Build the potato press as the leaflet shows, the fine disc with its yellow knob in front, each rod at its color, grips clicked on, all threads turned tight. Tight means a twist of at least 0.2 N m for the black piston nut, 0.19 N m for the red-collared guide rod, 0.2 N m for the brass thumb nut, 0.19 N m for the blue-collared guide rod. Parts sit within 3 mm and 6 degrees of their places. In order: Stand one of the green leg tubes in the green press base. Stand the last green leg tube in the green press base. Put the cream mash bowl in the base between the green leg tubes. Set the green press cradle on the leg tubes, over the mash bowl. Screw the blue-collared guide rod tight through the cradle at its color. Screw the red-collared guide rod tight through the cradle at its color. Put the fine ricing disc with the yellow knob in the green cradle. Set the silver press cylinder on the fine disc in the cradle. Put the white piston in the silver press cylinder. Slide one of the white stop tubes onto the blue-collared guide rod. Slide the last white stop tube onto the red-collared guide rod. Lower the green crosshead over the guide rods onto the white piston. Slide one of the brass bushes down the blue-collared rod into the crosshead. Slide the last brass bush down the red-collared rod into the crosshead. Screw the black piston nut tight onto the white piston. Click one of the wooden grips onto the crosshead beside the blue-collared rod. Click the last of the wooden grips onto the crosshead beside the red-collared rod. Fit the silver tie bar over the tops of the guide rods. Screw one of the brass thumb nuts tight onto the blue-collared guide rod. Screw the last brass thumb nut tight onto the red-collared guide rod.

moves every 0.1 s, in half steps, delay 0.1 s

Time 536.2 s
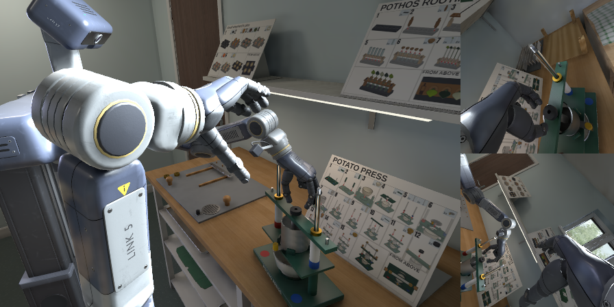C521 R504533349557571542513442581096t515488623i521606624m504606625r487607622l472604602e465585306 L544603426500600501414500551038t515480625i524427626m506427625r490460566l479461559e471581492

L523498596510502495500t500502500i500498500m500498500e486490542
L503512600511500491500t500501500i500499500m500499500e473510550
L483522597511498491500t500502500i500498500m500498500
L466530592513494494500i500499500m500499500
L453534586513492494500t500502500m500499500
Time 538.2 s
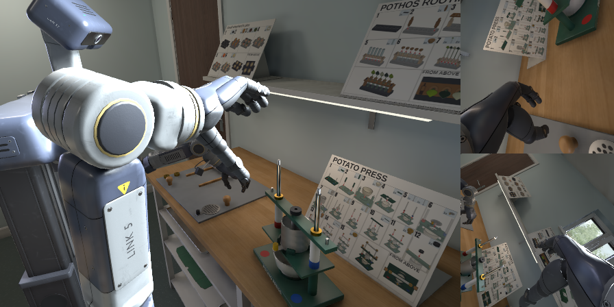C521 R504532349557571542513442581096t515488623i521606624m504606625r487607622l472604602e465585306 L494640512512593534406500533045t515483625i524423626m506423625r490460566l479461559e388614511

L459526541502498501500e454494487
L472516527
L486508512
L494502504
hold
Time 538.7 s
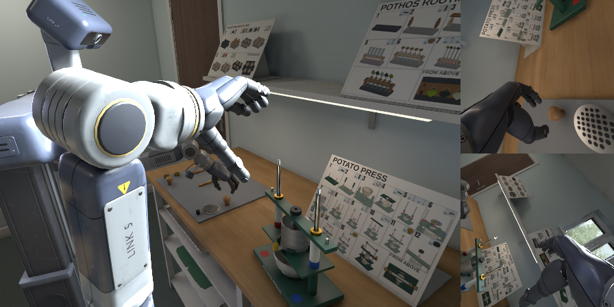C521 R504532349557571542513442581096t515488623i521606624m504606625r487607622l472604602e465585306 L486645520512593536405500532045t515483625i524423626m506423625r490460566l479461559e381613508

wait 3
L498500499
hold
hold
L499512497501500498500
L499524497
L498536499
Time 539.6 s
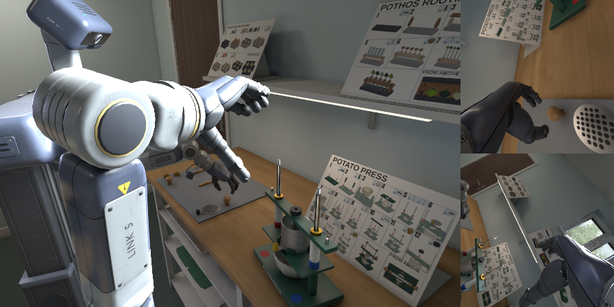C521 R504532349557571542513442581096t515488623i521606624m504606625r487607622l472604602e465585306 L486646520512593536405500532045t515483625i524423626m506423625r490460566l479461559e381614508

L498544499
L498538499e496502494
L497526501e496494507
L497512501
hold
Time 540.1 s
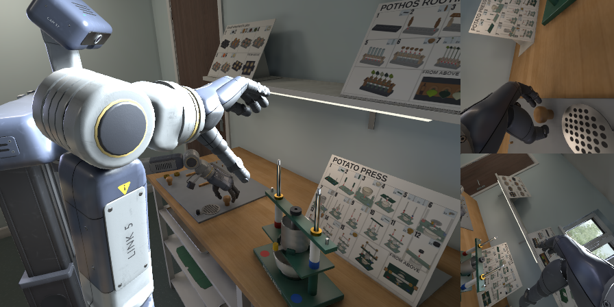C521 R504532349557571542513442581096t515488623i521606624m504606625r487607622l472604602e465585306 L486656520512592536405500532045t515483625i524423626m506423625r490460566l479461559e379614506

hold
Lt500495500i500505500m500504500
Lt500487500i500512500m500512500
Li500509500m500512500
Lt500495499i499504499m500502499
Lt501492498i499505499m500501499r500500498l500500498
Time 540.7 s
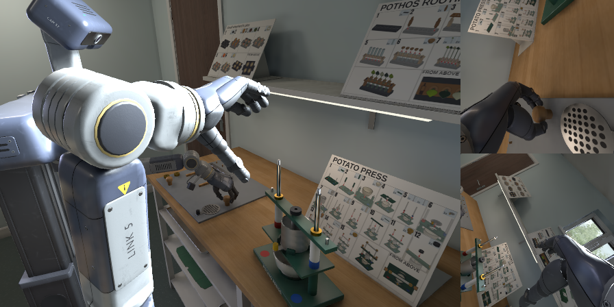C521 R504532349557571542513442581096t515488623i521606624m504606625r487607622l472604602e465585306 L486656520512592536405500532028t515475625i524432626m506432626r490460566l479461559e379614506

Lt501488497i499506498m500503498r500500497
Lt501489497l501500497
L497494501t501489498i499508498m500505499r500500497
L497484501r500500497l501499498
L498474499r500500497l500500498
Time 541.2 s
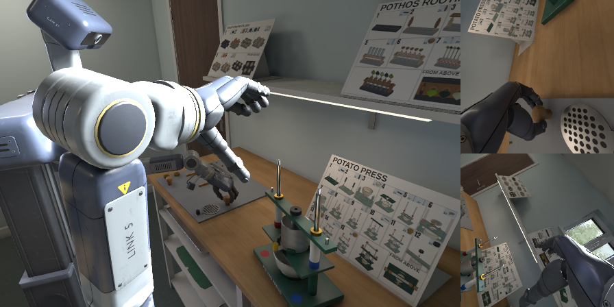C521 R504532349557571542513442581096t515488623i521606624m504606625r487607622l472604602e465585306 L486656520512593536405500532027t515474624i524432625m507432625r490460562l479461556e379614506

L498468499t501489497r500500497l500500498
L497472501
L497482501r500499497l500499498
L498490499
hold
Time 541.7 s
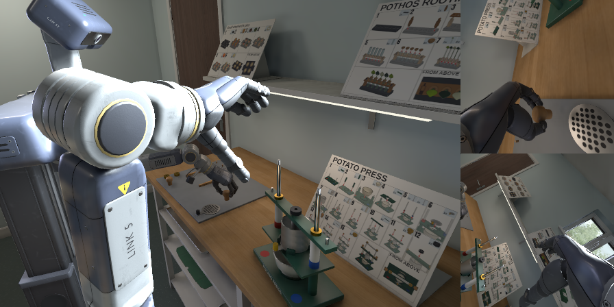C521 R504532349557571542513442581096t515488623i521606624m504606625r487607622l472604602e465585306 L486649520512592536405500532027t515474624i524432625m507432625r490460558l479460553e380613508

Lr499499499l500499498
hold
L498498499
L501490498r500499499
L504478495
L518460489498502499500
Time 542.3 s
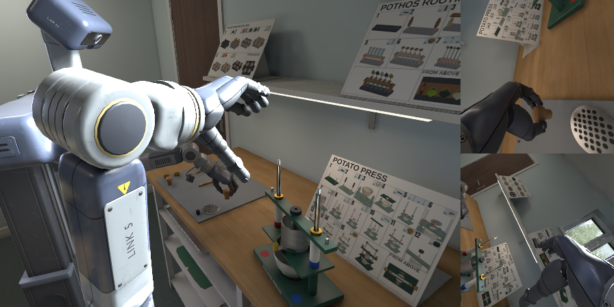C521 R504532349557571542513442581096t515488623i521606624m504606625r487607622l472604602e465585306 L487647519512593536405500532027t515474624i524432625m507432625r490458556l478458551e381613509

L537446489498504499500
L551434500498504499500
L558424509498504499500
L561420514498504499500
L561418514500504500500e575442560
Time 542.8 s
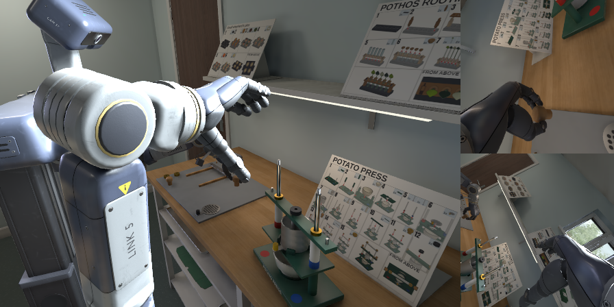C521 R504532350557571542513442581096t515488623i521606624m504606625r487607622l472604602e465585306 L501628519513593534406501535027t515474624i524432625m507432625r490458556l478458551e399605523

L562416510501506498500e576436552
L561418505499506497500e575438541
L562418497499506497500
L563418489501506498500
L562422476500506500500
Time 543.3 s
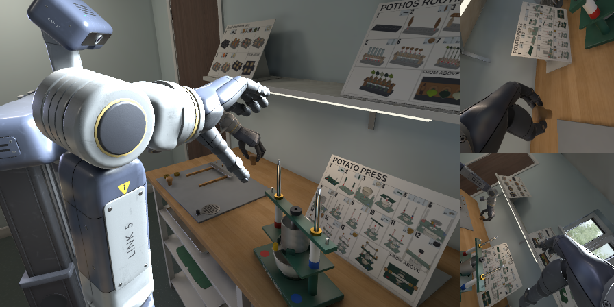C521 R504532349557571541513442581096t515488623i521606624m504606625r487607622l472604602e465585306 L520605520516593532409501541027t515474624i524432625m507432625r490458556l478458551e420588534

L562428466500506500500
L558434452501506498500t502489497r500499500
L553440440499504497500e572450486
L547450427498504499500e570454479
L542460417501504498500e568460472
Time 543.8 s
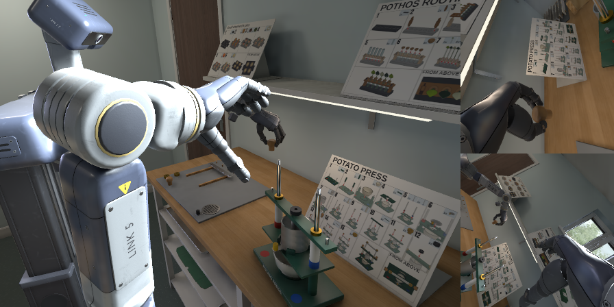C521 R504532349557571542513442581096t515488623i521606624m504606625r487607622l472604602e465585306 L536588505517594531411501545027t515474624i524432625m507432625r490457556l478458551e441574531

L536470411501504498500e563466468
L531476407500504500500
L525484403500504500500
L522490402499504497500
L516496400
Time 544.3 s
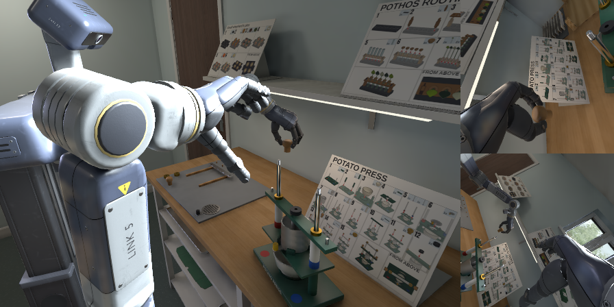C521 R504533349557571542513442581096t515488623i521606624m504606625r487607622l472604602e465585306 L545583478519594530413502549027t515474624i524432625m507432625r490457556l478458551e458567520

L514500399501502498500e548482449
L512502399500502500500e545480447
L508504397
L506510399500502500500
L505512401
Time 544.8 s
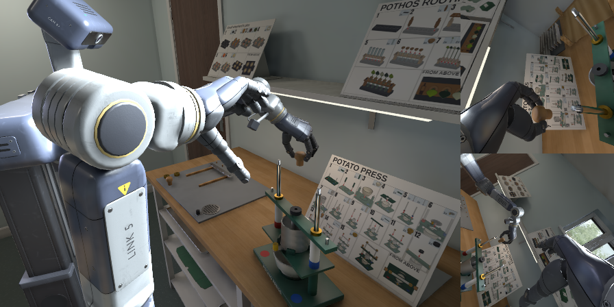C521 R504533349557571542513442581096t515488623i521606624m504606625r487607622l472604602e465585306 L549584449519594530413501550027t515474624i524432625m507432625r490457556l478458551e470563504

L503512400499502497500
L501514399e529492430
L499516399e526488427
L499516401500502500500
L499518401
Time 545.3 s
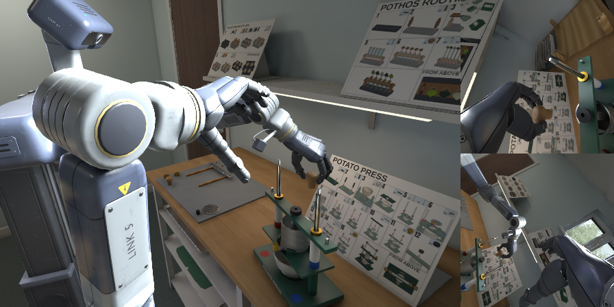C521 R504533349557571541513442581096t515488623i521606624m504606625r487607622l472604602e465585306 L550589420519594530414502551027t515474624i524432625m507432625r490457556l478458551e478561484

L497520400
L497522400
L496522404e499496413
L494522416499502497500e496496423
L494522429t501491498m499507497e493500432
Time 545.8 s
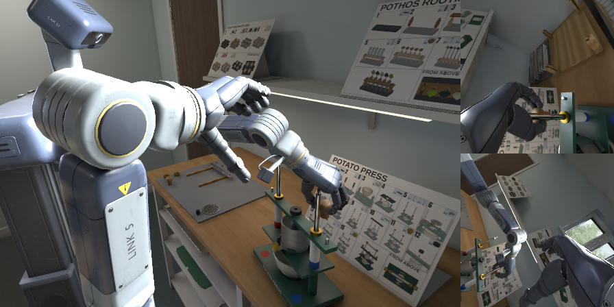C521 R504532349557571542513442581096t515488623i521606624m504606625r487607622l472604602e465585306 L551594397519593531414501551025t511475624i523438624m507432625r490457556l478458551e480561464

L492524441t509485498m500502499e493504449
L494524454
L495516463
L504506489t505488498i500501500m500501500
Lt502496499
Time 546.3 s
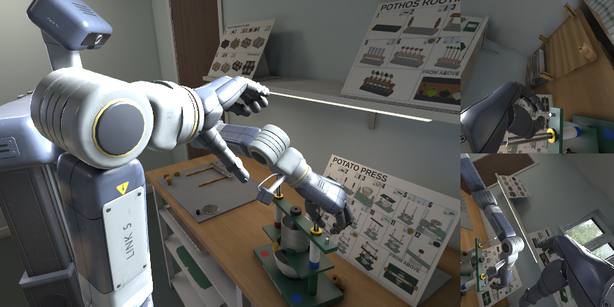C521 R504533348557571542513442580096t515488623i521606624m504606625r487607622l472604602e465585306 L550600386520593529415502552011t515464622i523439624m506437623r490457556l478458551e478562453

Lt500507502i501496501m500498501r500503510l501502509
Lt500503501i500499501m500500501r500502509l501502508
Lt499508503i501497502m500498502
Lr500500502
Li500498500m500499501l500500501
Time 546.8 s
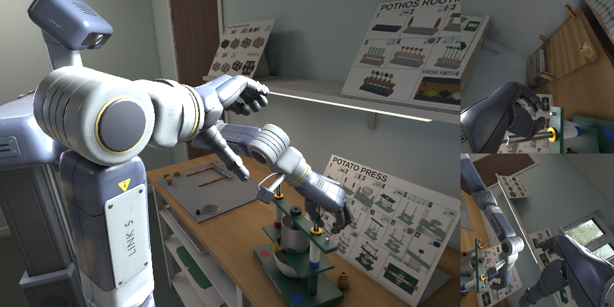C521 R504532350557571541513442581096t515488623i521606624m504606625r487607622l472604602e465585306 L550599387520594529415503552017t515469624i524437626m506436625r490459565l479461559e478562454

Lt500501500
Lr500500501
hold
hold
Lt500508500i500492500m500492500
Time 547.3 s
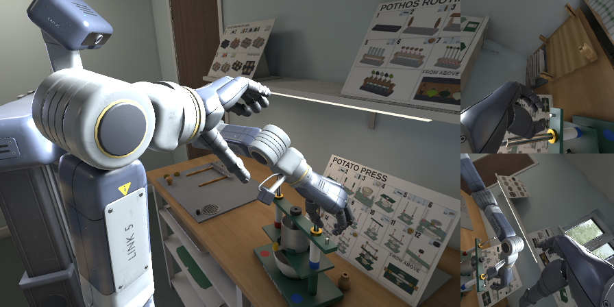C521 R504532349557571542513442581096t515488623i521606624m504606625r487607622l472604602e465585306 L550599387520594529415502552020t515471624i523435625m506435626r490460566l479461559e478562454

Lt500513500i500487500m500487500
hold
hold
hold
hold
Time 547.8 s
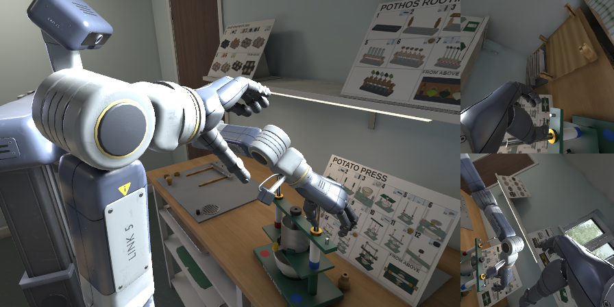C521 R504533349557571542513442581096t515488623i521606624m504606625r487607622l472604602e465585306 L550599387520594529415502552046t515484624i523423625m506422626r490460566l479461559e478562454

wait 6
L495498503
hold
hold
hold
L495488503
L493474502
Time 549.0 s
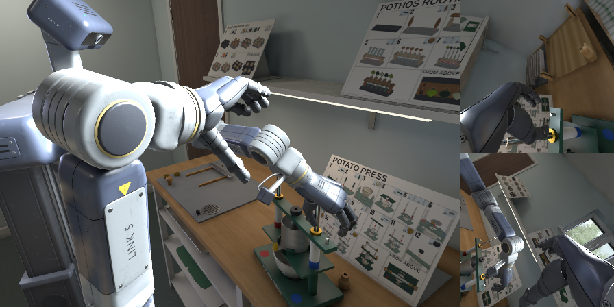C521 R504533349557571542513442581096t515488623i521606624m504606625r487607622l472604602e465585306 L550599387520594529415502552046t515484624i523423625m506422626r490460566l479461559e478561454

L485452501497500501500
L473436504495502503500
L455428517492504506500
L435434531489504509500
L426450552484502510500e505500573
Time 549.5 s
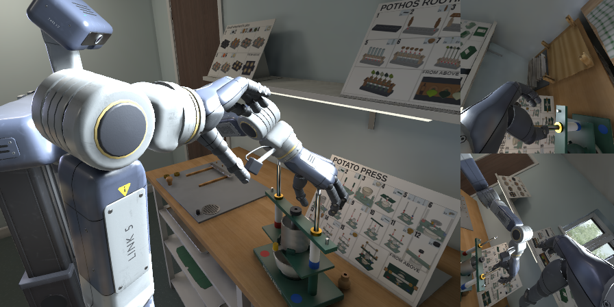C521 R504533349557571542513442581096t515488623i521606624m504606625r487607622l472604602e465585306 L540583390517596523416502554046t515484624i523423625m506422626r490460566l479461559e480557462

L425470568484500511500e500510589
L431488581483498513500e493524590
L438498587485496514500e485536590
L445502591486494512500e478538587
L449510593486492512500e470542585
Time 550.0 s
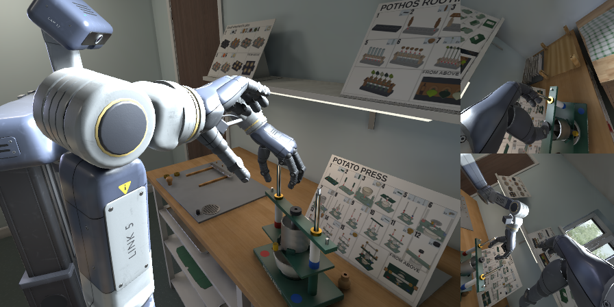C521 R504533349557571542513442581096t515488623i521606624m504606625r487607622l472604602e465585306 L523579411507599508414503551046t515484624i523423625m506422626r490460566l479461559e477564488

L454512596486490510500e462540584
L457514600489488509500e454542582
L461516601489488509500e448546576
L463518599489486509500e442548569
L467518601489486507500e435546565
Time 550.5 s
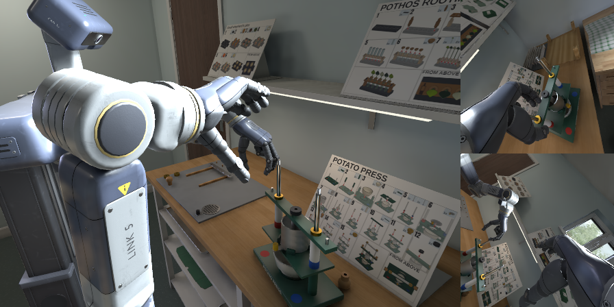C521 R504533349557571542513442581096t515488623i521606624m504606625r487607622l472604602e465585306 L512583437500600496409502541046t515484624i523422625m506422626r490460566l479461559e463577510

L470518599489486507500e428548560
L471520600490484505500e424546551
L471522600490484505500
L471520600491484503500
L473520601492484504500
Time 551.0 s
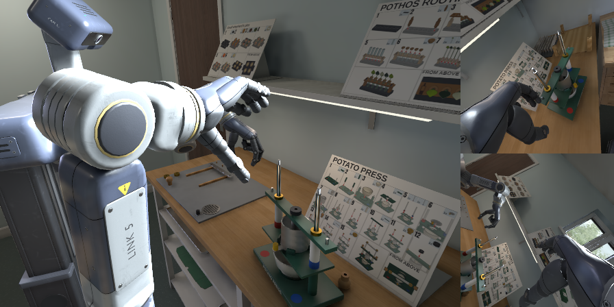C521 R504532349557571542513442581096t515488623i521606624m504606625r487607622l472604602e465585306 L504589464497599485404501527046t515484624i523423625m506422626r490460566l479461559e441591523

L475522601492484504500
L476524599492482504500e424532513
L476524599493482502500e427528510
L478524600493484502500e434526502
L478524600493484502500e442524498
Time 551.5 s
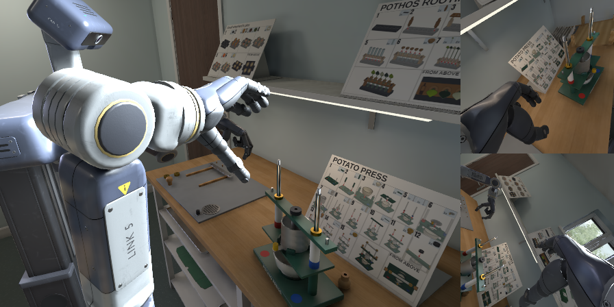C521 R504532349557571542513442581096t515488623i521606624m504606625r487607622l472604602e465585306 L498595492498597477401500511046t515484624i523423625m506422626r490460566l479461559e421600526

L478524600494484500500e449520496
L478526600496484501500e456516494
L476526598496484501500e460512493
L476526598496486501500e466508495
L476528598496486501500e472504497
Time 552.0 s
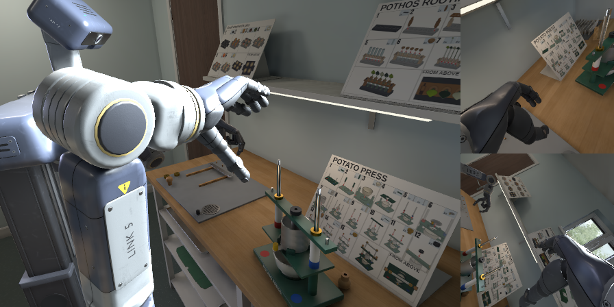C521 R504532349557571542513442581096t515488623i521606624m504606625r487607622l472604602e465585306 L492603520501596471400500496046t515484624i523423625m506422626r490460566l479461559e408604524

L475528597496486501500e475502500
L474530592496488499500e479500501
L473528582496490499500
L475524570496492499500
L483516547498496499500
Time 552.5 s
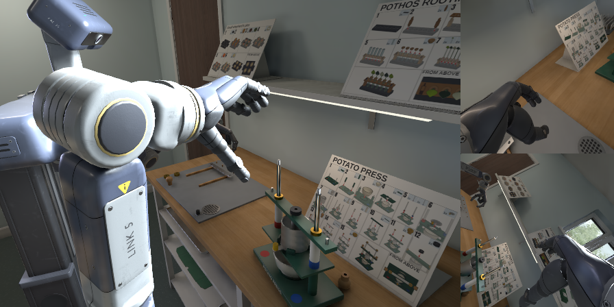C521 R504532350557571542513442581096t515488623i521606624m504606625r487607622l472604602e465585306 L487610542505594467401500486046t515484624i523423625m506422626r490460566l479461559e403605524

L489508528500498500500
L494504513
hold
hold
hold
hold
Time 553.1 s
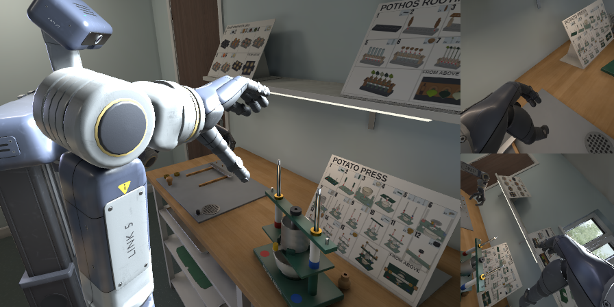C521 R504532350557571542513442581096t515488623i521606624m504606625r487607622l472604602e465585306 L485612547505594466401500484046t515484624i523423625m506422626r490460566l479461559e402604525

hold
L499498496
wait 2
L498500499
hold
B500499501
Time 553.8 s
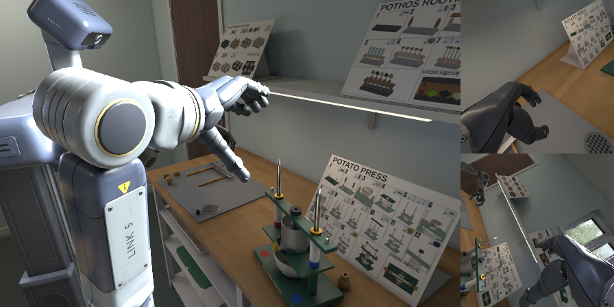C521 R504532350557571542513442581096t515488623i521606624m504606625r487607622l472604602e465585306 L485612547505594466401500484046t515484624i523423625m506422626r490460566l479461559e402604525

B502491505
B505478514
B508464523
B510455528
B510453529
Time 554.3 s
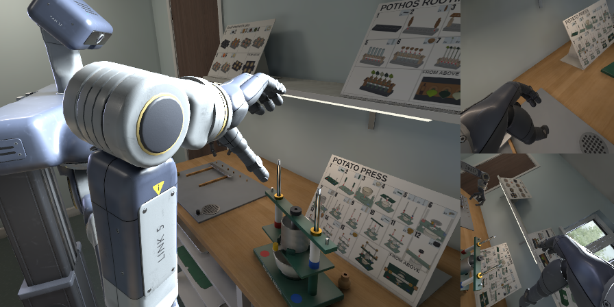C521 R515532344555571545508442581096t515488623i521606624m504606625r487607622l472604602e479586297 L483612540508594466402500478046t515484624i523423625m506422626r490460566l479461559e403604512

B509457527
B507467521
B504482511
hold
R487494513
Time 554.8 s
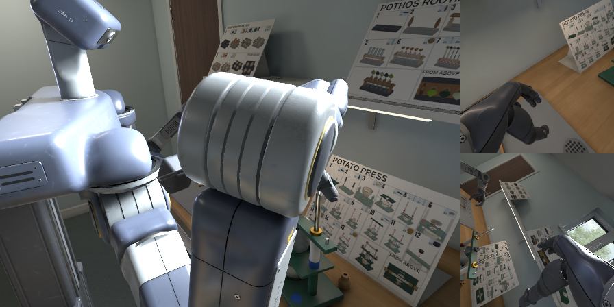C521 R527533337551571549503442581096t515488623i521606624m504606625r487607622l472604602e494585289 L484612530509594467404500472046t515484624i523422625m506422626r490460566l479461559e404604498

hold
hold
hold
hold
hold
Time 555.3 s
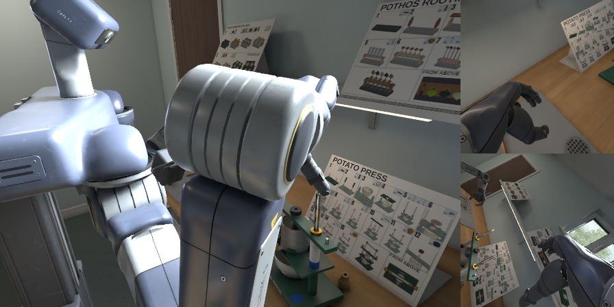C521 R527533337552571548503442582096t515488623i521606624m504606625r487607622l472604602e493585290 L483612531509594467404500472046t515484624i523423625m506422626r490460566l479461559e404604499

hold
hold
hold
hold
Ri501500500r500492501l500499501
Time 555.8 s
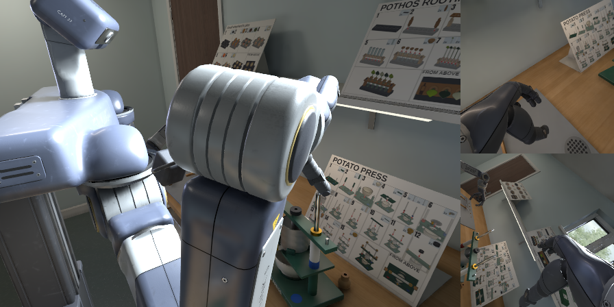C521 R526532338552571548503442582096t515488623i521606624m504606625r487607622l472604602e493585290 L483612531509594467404500472046t515484624i523423625m506422626r490460566l479461559e404604499

Ri502500500m501500500r500462496l502480507
Ri502500500m502500500r502437471l505448498
Rm502500500r502447450l507438471
Rr502474452l505459452
Rr501496473
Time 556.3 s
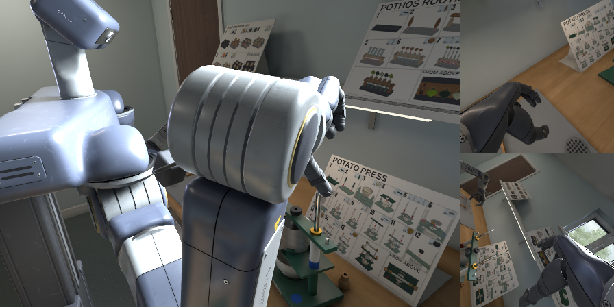C521 R526532338552571548503442582096t515488623i523606624m506606625r489541583l478542588e493585290 L483612531509594467404500472046t515484624i523423625m506422626r490460566l479461559e404604499

Rl500500483
hold
R501504503r500500499l501500498
R508510509497498501500e497508501
R519524519495494503500l500501499e490508499
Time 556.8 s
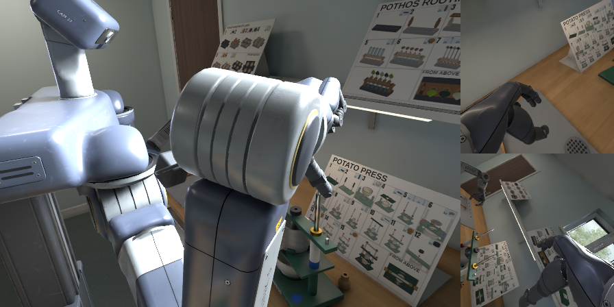C521 R527533338551571548503442582096t515488623i523606624m506606625r490540567l479538560e493586290 L483612531509594467404500472046t515484624i523423625m506422626r490460566l479461559e404604499

R532540530494492504500e496516507
R544554540492490506500t500501500m500499500
R554564547487488506500
R558568553485486506500t500505501i500495501m500495500
R556570554485486508500t500506502i500494502m500497500
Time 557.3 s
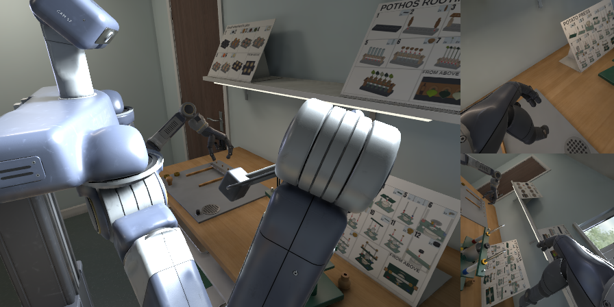C521 R539547349543578546497450587096t515489623i523605624m506605625r490540566l478539560e495590294 L483612531509594467404500472046t515484624i523423625m506422626r490460566l479461559e404604499

R552570553485488508500t500516504i500489502m500492501r500500498l501500498e521512526
R550572552485488506500t500505500i501495500m500495500r500500499l501500500
R548574552485488506500t500506500i501494500m500495500
R548576552485486506500t500506500i500499500m500496500r500500499l500500499
R546578553486486504500t500498499i500500499r500500501l500500501
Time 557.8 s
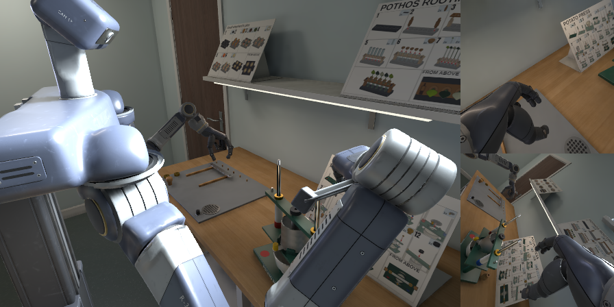C521 R555571365530587538488464592078t515502625i524594626m506596626r490540565l479539559e503595305 L483612531509594467404500472046t515484624i523423625m506422626r490460566l479461559e404604499

R541580554484486503500t500500499i500497499m500496500
R538582552484486503500t500505499i500491500m500489500l500500501e520500528
R533582553486484504500t500509500i500489500m500489500e522498528
R529584552486482504500t500510500i500488500m500488500e523500533
R526586550484482503500t500509500i500497500m500495500
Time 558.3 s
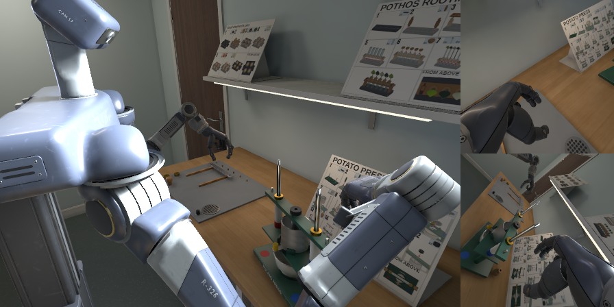C521 R565595380520593529474476594058t515509625i524582626m506583626r490540566l479539560e510596313 L483612531509594467404500472046t515484624i523423625m506422626r490460566l479461559e404605499

R521588551485482501500t500509500i500495500m500495500
R519588552485482501500t500508500i500495500m500494500
R515590549485480501500t500504500
R510592547485478499500t500504500i500494500m500494500
R505592548487480500500t500502499i500498499m500498499e520492547
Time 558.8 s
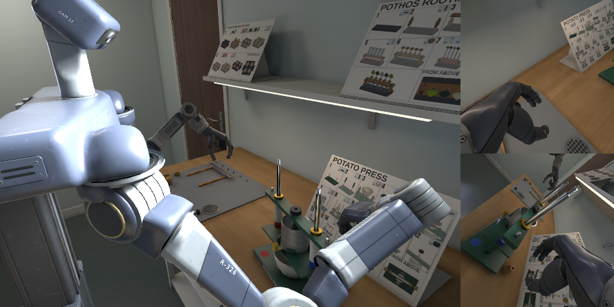C521 R571621394513597518456489589041t515519625i524575626m506575626r490540566l479539560e516595326 L483612531509594467404500472046t515484624i523422625m506422626r490460566l479461559e404605499

R503592549487482500500t501513497i499493499m500493498r500500498l500500498
R500586544488482498500t500502500i500498500m500498500r500501500l501500500
R498578539488486498500t500508499i500495500m500495499r500500499l500500499
R496560530492490499500t499495501i501501500m500501500r500500501l500500501
R496538518496494499500i500501500m500501500
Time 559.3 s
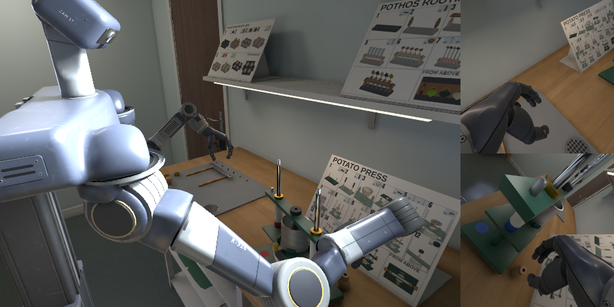C521 R571644406511599509443499582027t515527624i524569625m506569624r490540565l478539559e520594340 L483612532509594467404500472046t515484624i523422625m506422626r490460566l479461559e403604499

R496518507t500495501
R496506501
R498500499500500500500
hold
hold
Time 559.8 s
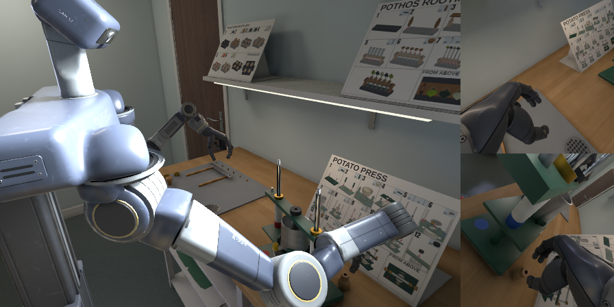C521 R571646407511599508443500582034t515522625i523571625m506571625r490540566l478539560e520594342 L483612531509594467404500472046t515484624i523423625m506422626r490460566l479461559e403604499

R499504496
R502512494
R504526495
R503536497
R503534497
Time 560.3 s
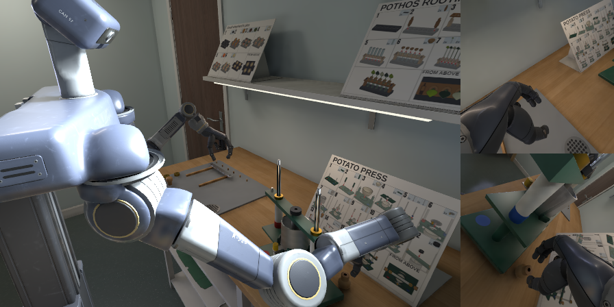C521 R572652407511599508443500582034t515522625i523571625m506571625r490540566l478539560e520595344 L483612531509594467404500472046t515484624i523423625m506422626r490460566l479461559e403604499

R503526499
R500518500
R498512499
R498506499
hold
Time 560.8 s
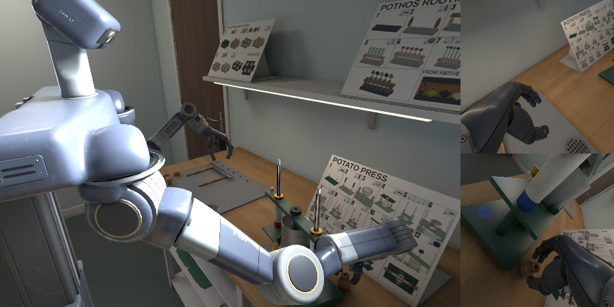C521 R572657407511599508443500582034t515522625i523571625m506571625r490540566l478539560e520595346 L483612531509594467404500472046t515484624i523422625m506422626r490460566l479461559e403604499

hold
Rt500506500i500497500m500497500
Rt500513500i500489500m500489500
Ri500489500
Rt500505500i500495500m500496500
Rm500499500
